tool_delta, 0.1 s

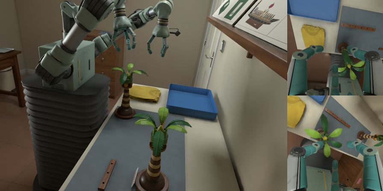R -63 235 1043, 29 93 -24, -19 -19 -96, 70, tips 0 -43 146, 37 21 147, -37 21 147. L 111 268 1136, -1 100 0, 48 0 -88, 70, tips 0 43 146, 37 -21 147, -37 -21 146. Base. Camera 648, 4 43 90, 100 -10 0

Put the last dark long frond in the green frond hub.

R507571532505490500501t500499500i500500500m500500500 L499501500500500500501t500500500i500500500m499500500 B500500500
